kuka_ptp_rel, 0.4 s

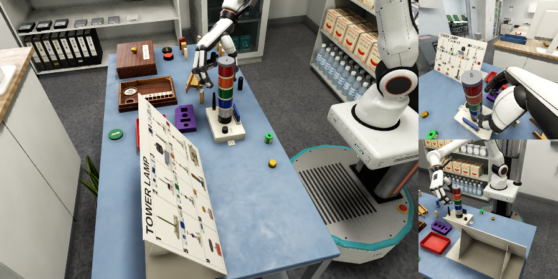R joints 33 21 90 27 78 -73, 637 -144 178, -9 50 -86, 99 15 -2, 68, tips 21 22 177, 34 111 178, 9 111 178, -14 57 94, -30 56 84. Torso joints 355. Base. Camera 862 634 710, -16 -68 -71, -97 24 -2

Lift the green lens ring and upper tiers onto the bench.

PTP_REL {A1 -2.81, A2 -3.10, A3 5.35, A4 2.54, A5 -4.26, A6 1.43}
GRIP(67.6)
